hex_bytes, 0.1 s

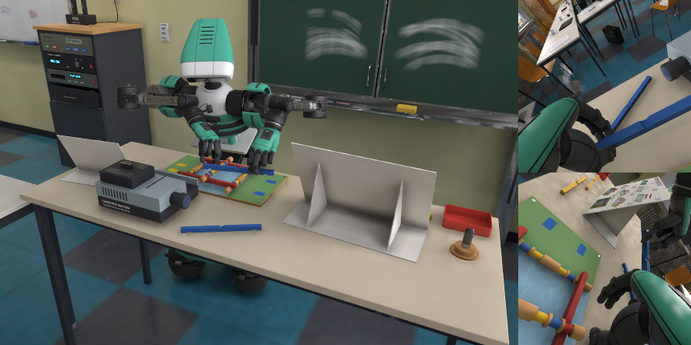R -173 606 1408, -11 98 -17, 83 -1 -56, 34, tips 15 23 125, 24 71 126, 7 71 125, -10 41 66, -22 39 60. L 1 562 1237, -12 99 4, 36 1 93, 9, tips 15 -35 124, 23 -59 125, 6 -59 124, -10 -43 56, -22 -41 51. Base. Camera 715, 1 42 91, 100 -2 0

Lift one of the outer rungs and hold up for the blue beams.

8FB8B18397F57E079EA67800800800800800800800800800800800800800800800800800800800800800FFF800800800800800800800800800800800800800800800800800800
